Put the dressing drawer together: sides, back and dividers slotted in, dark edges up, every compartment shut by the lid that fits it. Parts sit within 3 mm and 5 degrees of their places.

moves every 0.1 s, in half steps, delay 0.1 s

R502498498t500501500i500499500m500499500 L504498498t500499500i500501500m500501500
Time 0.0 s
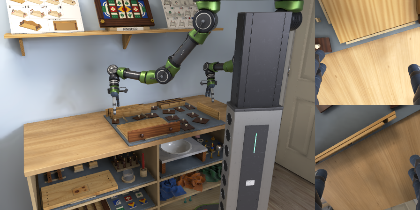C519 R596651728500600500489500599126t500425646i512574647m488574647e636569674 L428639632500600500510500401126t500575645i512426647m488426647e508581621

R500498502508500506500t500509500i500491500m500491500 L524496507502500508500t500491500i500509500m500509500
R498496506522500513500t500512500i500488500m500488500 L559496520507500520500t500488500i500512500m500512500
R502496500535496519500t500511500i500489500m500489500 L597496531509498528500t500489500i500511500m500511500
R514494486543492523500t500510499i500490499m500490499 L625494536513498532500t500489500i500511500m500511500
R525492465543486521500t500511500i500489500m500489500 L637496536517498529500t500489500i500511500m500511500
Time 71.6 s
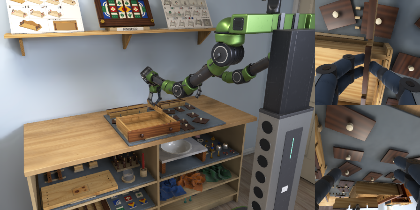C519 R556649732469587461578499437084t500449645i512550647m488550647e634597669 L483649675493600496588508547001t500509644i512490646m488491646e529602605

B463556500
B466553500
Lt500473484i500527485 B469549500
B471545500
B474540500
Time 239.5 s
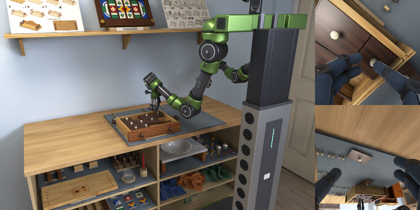C519 R587638778473587458584500446083t500449646i512549647m488550646e645604711 L497654680499600498554502584017t500518646i512483647m488484647e547631612

L595502605502528500500
L595506605502528500500
L595508605502530498500
L595510605502530498500
L596510607502528498500
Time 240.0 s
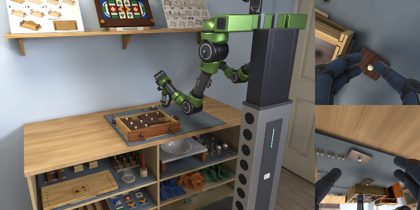C519 R587638778473587458584500446083t500449646i512549647m488550646e645604711 L514656700498600499568502573017t500518646i512483647m488484647e550629622

L596510607502528498500
L596510607502528498500
L593508605502528498500
L593510605502528500500
L593510603502528500500
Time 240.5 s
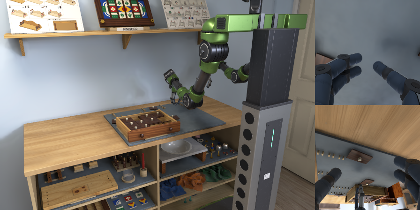C519 R587638778473587458584500446083t500449646i512549647m488550646e645604711 L536658724499600499583501556017t500518646i512483647m488484647e553623636

L593510603502528500500
L589508599502528498500
L585510595502526498500
L577514586502524498500
L566516572502520500500
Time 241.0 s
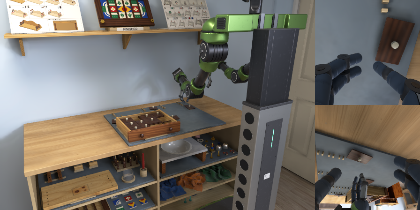C519 R587638778473587458584500446083t500449646i512549647m488550646e645604711 L554661745500600499592501539017t500518646i512483647m488484647e557610654

L546512547
hold
hold
hold
L500498496
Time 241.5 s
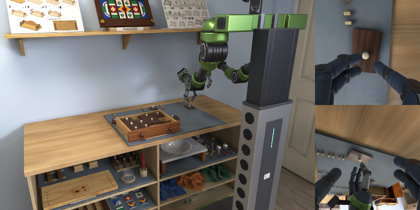C519 R587638778473586458584500446083t500449646i512549647m488550646e645604711 L560663751499600500594501534017t500518646i512483647m488484647e559604660

hold
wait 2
L498500496
R500498496
hold
L498498496
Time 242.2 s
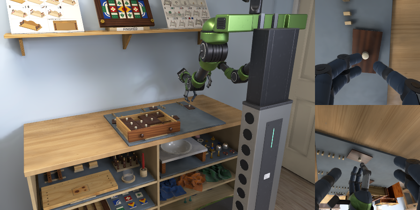C519 R587638778473586458584500446083t500449646i512549647m488550646e645604711 L559663751499600500594501534017t500518646i512483647m488484647e559604660

hold
L498498496500502500500
hold
L500512496
L498538494
L498556494500502498500t500495500i500505500m500505500
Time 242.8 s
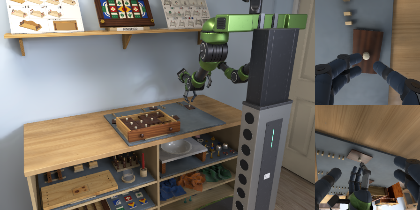C519 R587638778473586458584500446083t500449646i512549647m488550646e645604711 L559665751499600500594501533017t500518646i512483647m488484647e559604660

L498558494
L500542496t500495500i500505500m500505500
Lt500495500i500506500m500506500
L500508496t500495500i500505500m500505500
Lt500497500i500503500m500506500
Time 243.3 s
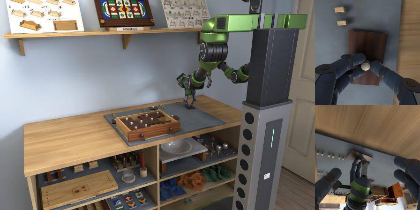C519 R587638778473586458584500446083t500449646i512549647m488550646e645604711 L559673751500600500595500533005t500512646i512489647m488490647e558603661

L500490494t500497498i500502498m500502498
L498466492500498500500t500495497i500504498m500504498
L496450488500496500500
L489450478500492500500t500494498i500505498m500505498
L479460455500482500500i500506498
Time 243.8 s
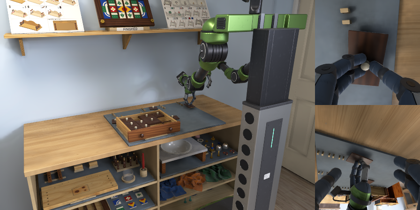C519 R587638778473586458584500446083t500449646i512549647m488550646e645604711 L558668750500600500594500534004t500511645i512489647m488491647e558606658

L461470423500470500500
L447472396500460500500
L438474382500454500500
L436474376500452500500
L436474374498450500500
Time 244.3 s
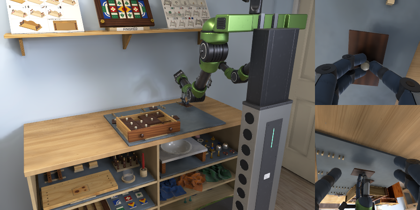C519 R587638778473586458584500446083t500449646i512549647m488550646e645604711 L548662731500600500582500558003t500510645i512490647m488491646e557622639

L436474374498450500500
L436474376498450500500
L436474376498450500500
L434474376498450500500
L434474376498450500500
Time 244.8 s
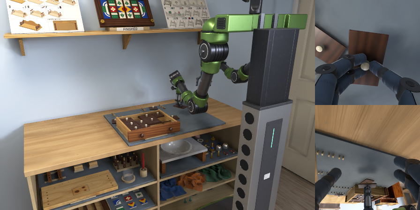C519 R587638778473586458584500446083t500449646i512549647m488550646e645604711 L535657706501600500556500583003t500510645i512490647m488491646e558632618

L436474376500452502500
L436476376500452502500
L436478376498452502500
L436484378498450500500
L436490378498450500500
